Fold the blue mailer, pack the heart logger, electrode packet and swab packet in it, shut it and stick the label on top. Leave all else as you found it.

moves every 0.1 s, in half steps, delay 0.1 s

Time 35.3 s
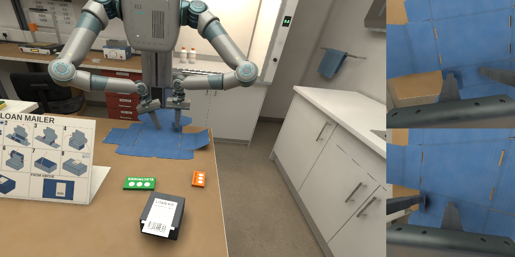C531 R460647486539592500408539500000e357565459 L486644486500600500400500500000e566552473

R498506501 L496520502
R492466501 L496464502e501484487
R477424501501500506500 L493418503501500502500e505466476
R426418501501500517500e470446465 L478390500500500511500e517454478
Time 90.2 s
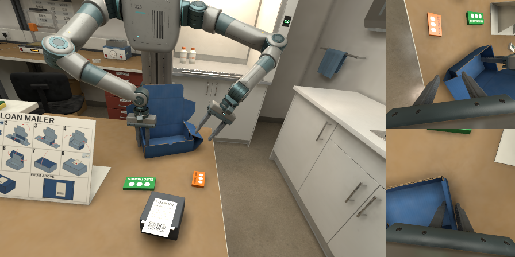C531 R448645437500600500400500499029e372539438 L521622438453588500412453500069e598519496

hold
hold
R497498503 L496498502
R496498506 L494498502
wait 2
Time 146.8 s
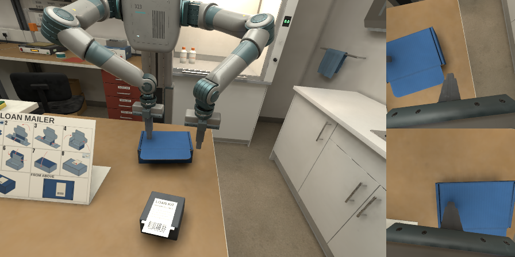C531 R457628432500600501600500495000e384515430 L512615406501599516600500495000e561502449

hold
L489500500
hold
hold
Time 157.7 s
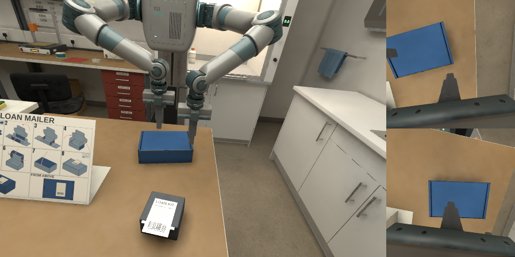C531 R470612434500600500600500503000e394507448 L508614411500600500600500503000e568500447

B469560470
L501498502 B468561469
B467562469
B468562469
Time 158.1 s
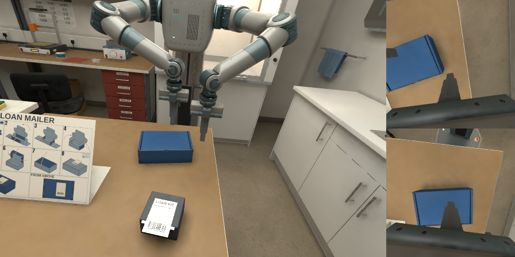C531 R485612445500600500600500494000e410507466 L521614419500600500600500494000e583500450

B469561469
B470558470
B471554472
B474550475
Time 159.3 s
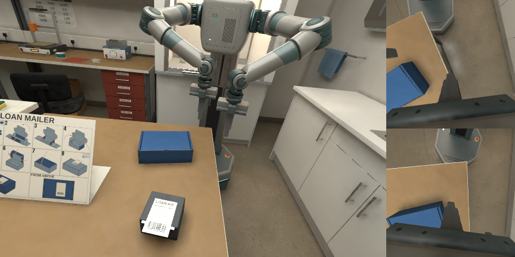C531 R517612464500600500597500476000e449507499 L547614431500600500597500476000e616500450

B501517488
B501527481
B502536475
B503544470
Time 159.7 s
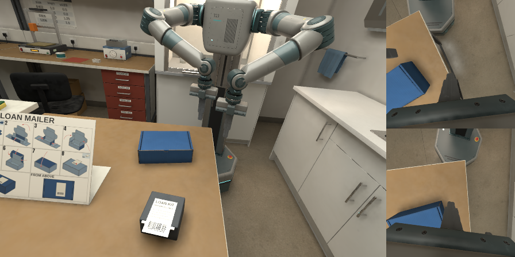C531 R519612462500600500596500471000e454507500 L548614428500600500596500471000e618500443

B503551465
B504557461
B505561457
B505563455
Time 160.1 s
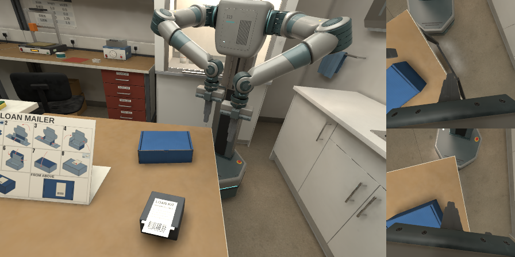C531 R526612457500600500592500461000e463507501 L551614420500600500592500462000e621500430

B505564455
B505565455
B505564455
B504560457
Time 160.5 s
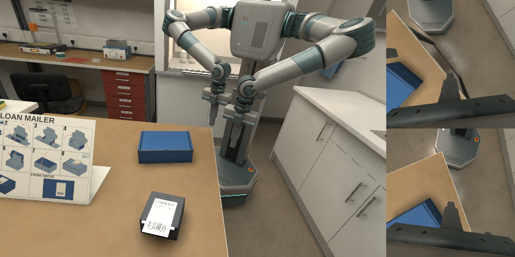C531 R533612449500600501586500449000e476507502 L552614409500600500586500449000e624500410

B504555461
B503550466
B503543470
B502535475
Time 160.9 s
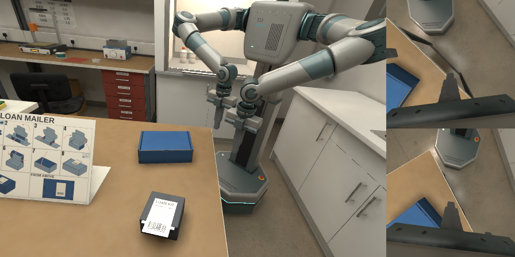C531 R538612442500600501580500440000e488507501 L553614400500600500580500440000e623500392

B502526481
B501517488
hold
B503504497
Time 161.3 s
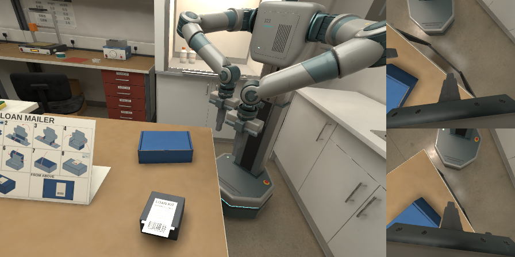C531 R539612439500600501577500436000e493507501 L552614396500600500577500436000e622500384

B509510494
B516519489
B523527485
B530534481
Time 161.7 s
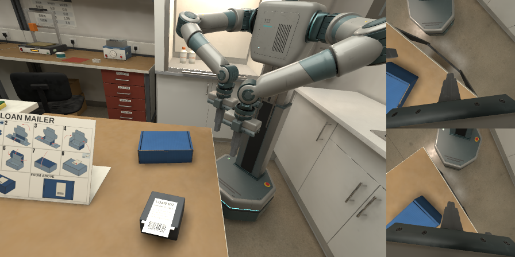C531 R537611435500600500575500434000e493507497 L549613393500600499575499434000e620500378

B535540477
B539544474
B542547472
B544549471
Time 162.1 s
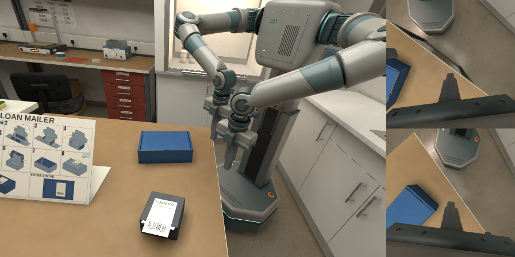C531 R530612417500600501570500429000e491507484 L539614373500600500570500429000e610500357

B545550470
B545550471
B543548472
B540544474
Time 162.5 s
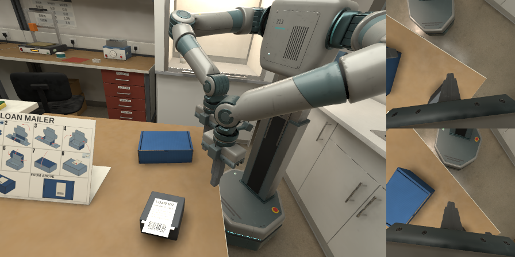C531 R520612397500600501564500423000e487507468 L525614353500600500564500423000e594500330

B536540476
B531535479
B525529483
B519521488
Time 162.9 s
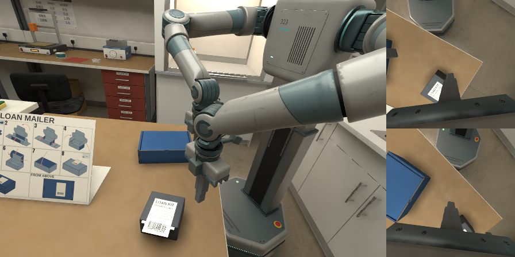C531 R511612382500600501558500419000e483507454 L513614338500600500558500419000e579500309

B512513492
hold
hold
hold
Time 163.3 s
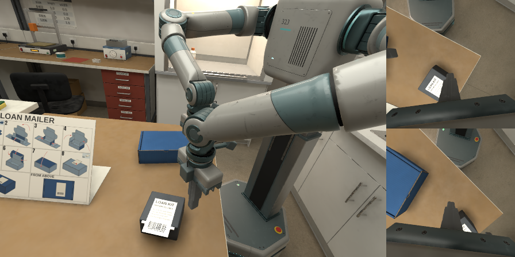C531 R508612378500600501557500418000e481507450 L509614334500600500557500418000e573500302

hold
hold
hold
hold
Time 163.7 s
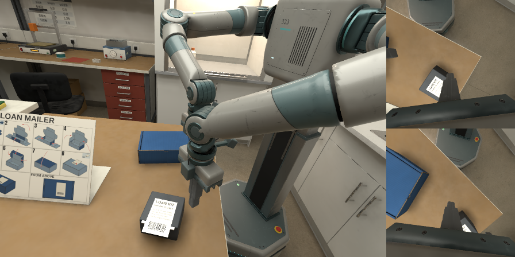C531 R508612378500600501557500418000e481507450 L510614334500600500557500418000e574500303

hold
hold
R480492550
R457488592 L501498502501494497500
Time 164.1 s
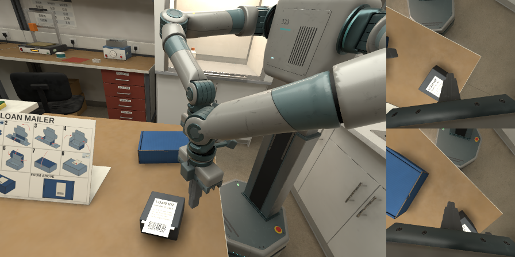C531 R508612380500600501557500418000e480507451 L510614334500600500557500418000e574500302

R439482628 L503498497515462485500
R434480641500500500520 L502498495529424472500
R435480643 L503496492541396463500
R437480642e469470642 L502494490545382459540
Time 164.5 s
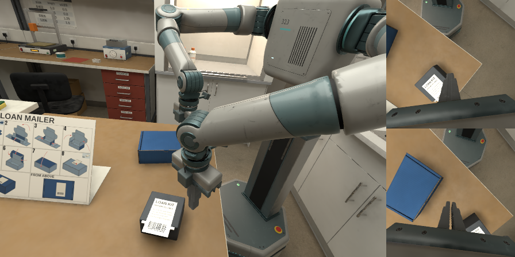C531 R497609401500600500557500418020e472502472 L510614333510598514581500441000e574504302

R437480642e478470642 L498492490547378458500
R437482642e486468641 L493490490549378457500
R435480643 L492490491549378457500
R435482643 L488492488547380458500
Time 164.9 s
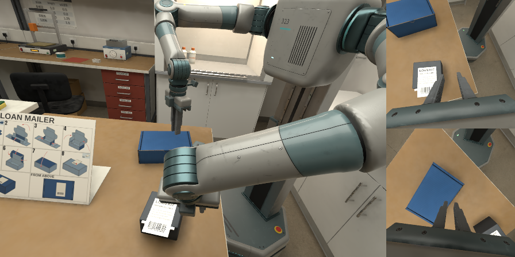C531 R487606421500600500557500418020e469498490 L509613331512589545599488497040e576511302

R435480643 L485494485547380458500
R438482635 L481498482547378458500e552554484
R457486599 L480504478547378458500e566550481
L480510474547378458500e572544476
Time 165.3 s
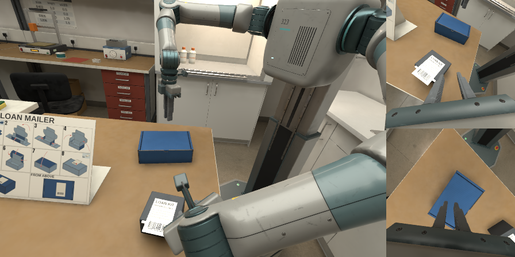C531 R476603444500600500557500418020e471494515 L506613329492572569574458552040e584521300

L480516467549378457500e583538475
L478520464549378457500
L479520461549378457500
L481520460547378458500
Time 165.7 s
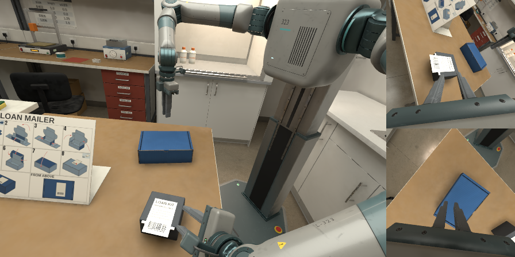C531 R475603448500600500557500418020e472494522 L502616323458559569515429569040e597527296

L483522460547378458500
L487524460545384459500
L492518471533416471500
hold
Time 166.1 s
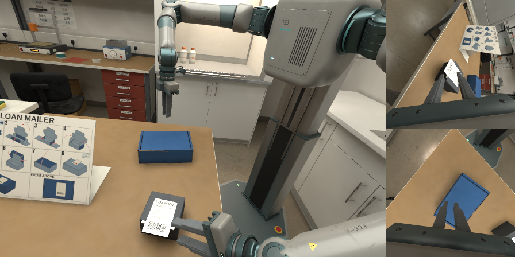C531 R475603448500600501557501418020e472493522 L499620316430557544454418534040e613528291

L500504496506482493500
hold
hold
hold
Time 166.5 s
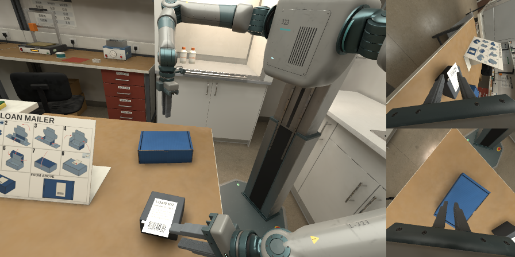C531 R475603448500600501557501418020e472494522 L499621315429558540449418527040e613528291

hold
hold
R503498501 L502496499
hold
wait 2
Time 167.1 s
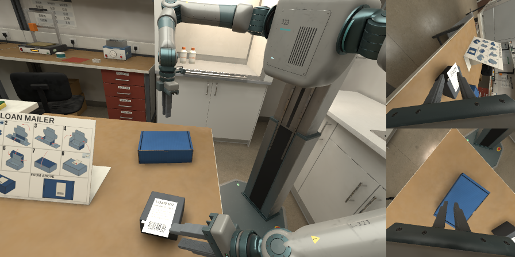C531 R475603448500600501557501418020e472493522 L499621315429558540449418528040e613527291

L485510511
L465524519499500503500
L452534529
L450536530
L456532525
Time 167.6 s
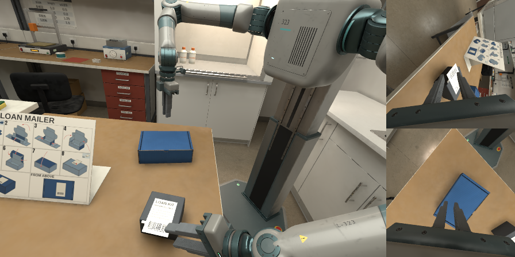C531 R475603448500600501557501418020e472493522 L494625318428557540450418528040e607533294

R503498501 L466524521
L479514513
L491506508500500500460
hold
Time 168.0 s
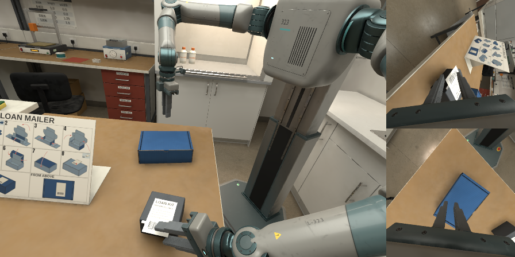C531 R475603448500600501557501418020e472493522 L488629321428557540450418528040e603536297

hold
hold
hold
hold
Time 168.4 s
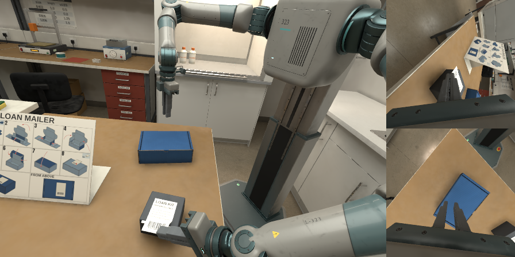C531 R475603448500600501557501418020e472493522 L487628321427556539450417527001e603536297

hold
hold
L503502503
L500486504
L494468507
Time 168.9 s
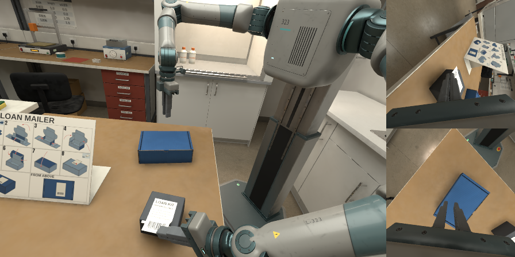C531 R475603448500600501557501418020e472494521 L487628321427556539450417526000e603537297

L489442509499506503500
L484422513504504509500
L482410519508502514500e510474487
L483406531510500518500
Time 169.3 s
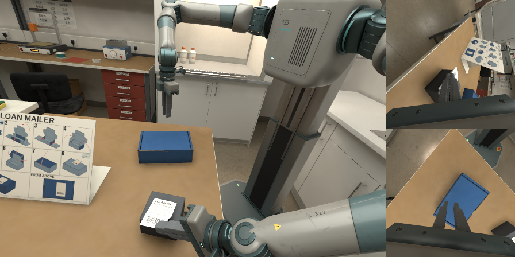C531 R475603448500600501557501418020e472493522 L485620322426554540452416526000e604531295

L490424567509496516500
L497452610506492515500
L503476649505488511500
L504488663504486509500
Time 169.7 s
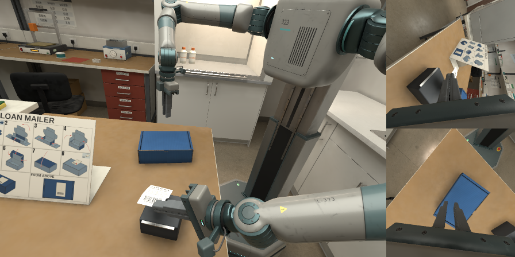C531 R475603448500600501557501418020e472493522 L483609334421546540459411522000e609533294

L505494670503486507500
L506498671503486507500
L507498673503486507500
L508498673503484507500
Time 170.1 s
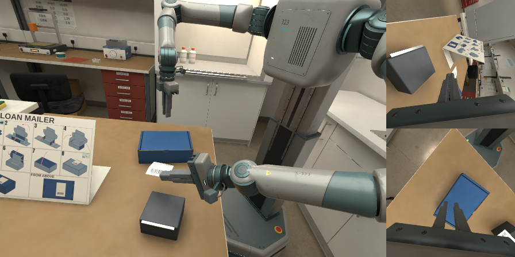C531 R475603448500600501557501418020e472493522 L484608358417543535461410518000e609544299

L508496671503484507500
L508496671503484507500
L508496671503484507500
R504498500 L508498671503484507500
